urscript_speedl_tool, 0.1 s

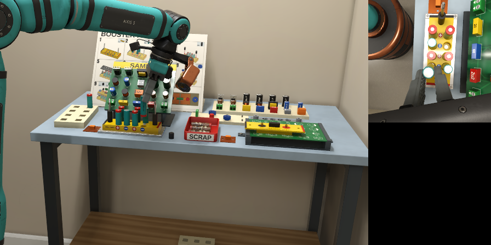R -106 345 1263, -34 94 -5, -14 0 99, 17. Camera 1312, 1 32 95, 100 -3 0

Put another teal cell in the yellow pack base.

speedl(in_tool([-0.033, 0.003, 0.086, 0.00, 0.00, 0.00]), a=5)
rq_move(255)
